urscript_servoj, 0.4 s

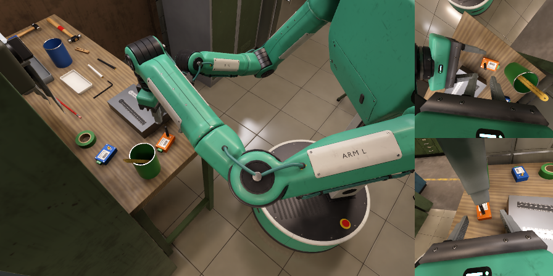R joints 24 14 -21 104 -133 74 155, 637 -68 51, 43 64 -64, 82 -57 -1, 75. L joints 77 4 -72 70 -109 101 -144, 654 -52 131, 1 1 -100, 45 89 1, 30. Torso joints 607. Base. Camera 576 446 722, -6 -55 -83, -99 15 -2
servoj([0.4187, 0.2496, -0.3644, 1.8073, -2.3269, 1.2986, 2.7040]) # right
rq_move(82) # right
servoj([1.3361, 0.0730, -1.2618, 1.2269, -1.9106, 1.7604, -2.5210]) # left
rq_move(186) # left
set_torso([0.607])
set_base([0.000, 0.000, 0.0000])

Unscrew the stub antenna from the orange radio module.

servoj([0.4249, 0.2330, -0.3774, 1.7680, -2.3302, 1.2774, 2.6832]) # right
rq_move(124) # right
servoj([1.3441, 0.0761, -1.2755, 1.2268, -1.8969, 1.7521, -2.6415]) # left
set_base([0.000, 0.000, 0.0004])
